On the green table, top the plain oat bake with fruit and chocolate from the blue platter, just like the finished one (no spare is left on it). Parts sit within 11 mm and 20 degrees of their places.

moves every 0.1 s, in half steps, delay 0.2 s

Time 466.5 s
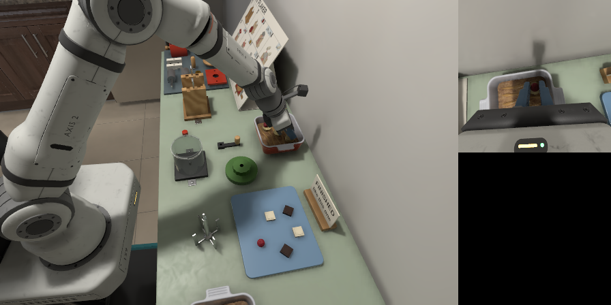C550 R549646388552585505510500401018e463531345

hold
R500500500500500500506
hold
hold
hold
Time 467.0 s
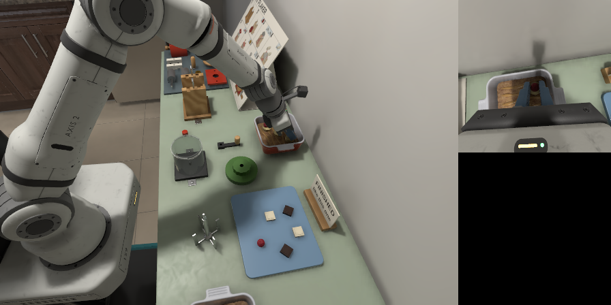C550 R549646388552585505510500401018e463531345

hold
hold
R499488498
R497474495
R495460475500506500500
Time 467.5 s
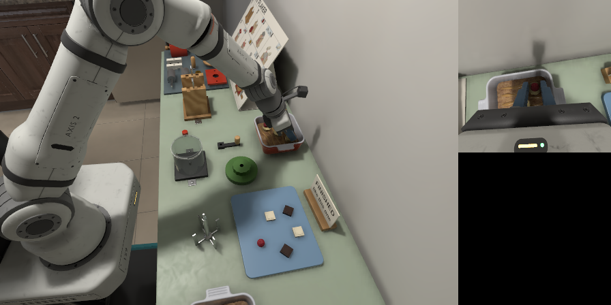C550 R549646388552585505510500401024e463531345

R493456451501512502508
R488468423501516502500
R485488404498522501500
R483500395498526501500
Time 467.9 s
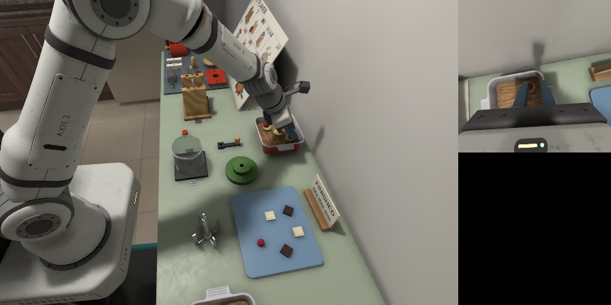C550 R548638380551586503504501400029e458525338

R482506393500526500500
R482508393500526500500
R483510395498526501500
R483512395499528503500
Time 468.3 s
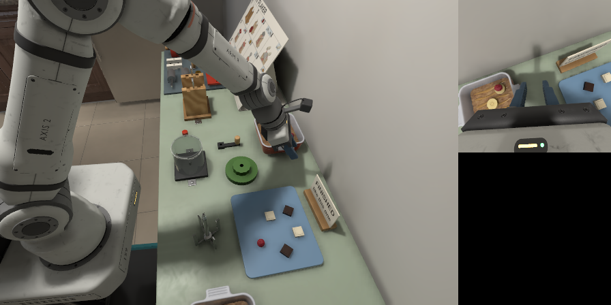C550 R545637360551586494488500401032e456521332

R482516396501528502500
R484524406500526500500
R488530423498522501500
R493530454498514501500
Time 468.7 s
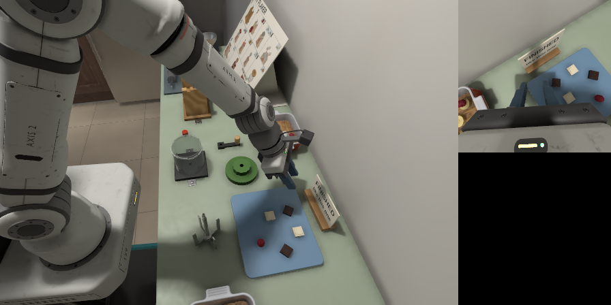C550 R540641335548586484466501406032e455519323

R495524479500508500500
R498514494
hold
R502500499
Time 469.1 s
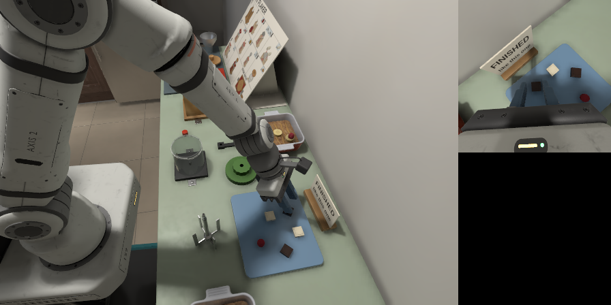C550 R539647326545587479457500410032e459520322

R500500500
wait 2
R501506497
R501510497
R502518499
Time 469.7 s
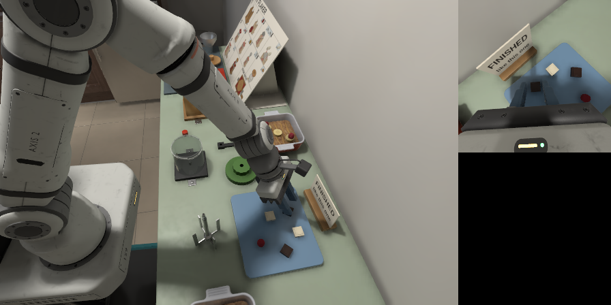C550 R539647326545587479457500410032e459520322

R500522500500498500500
R502520499
R502512499
R500506500
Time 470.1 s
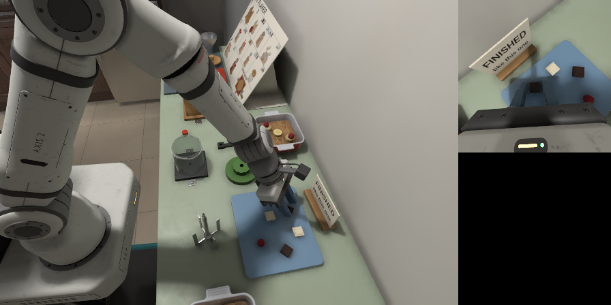C550 R539651325546587479458500409032e462523322

hold
hold
R500500500499500498497
hold
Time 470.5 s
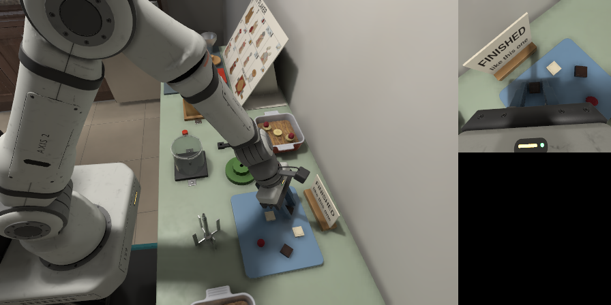C550 R539652325546587479458500409032e463523322

hold
R500500500500500500497
hold
R500500500500500500497
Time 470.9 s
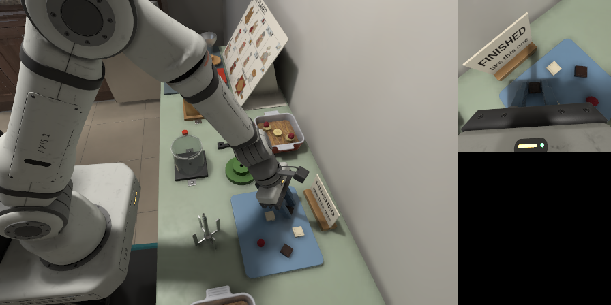C550 R539653325546586479458500409029e463523323

hold
R499500498500500500497
hold
hold
hold
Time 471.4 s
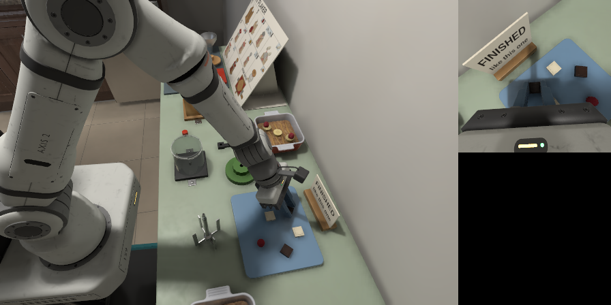C550 R539653325546586479458500409023e463523323

hold
R500486500
R501470504
R499450520500494500500
R502440542500488500500
R506448571500482500500
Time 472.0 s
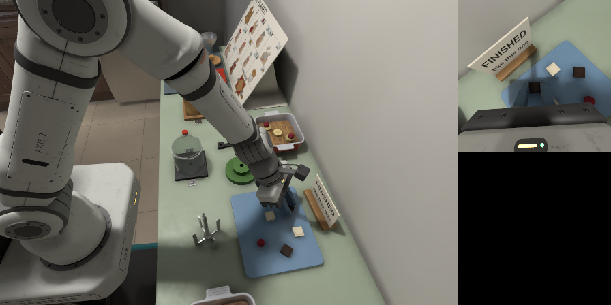C550 R539650325546586479458500409023e461522322

R508466596500476500500
R510482610500472500500
R508492611500472500500
R510496610499474498500
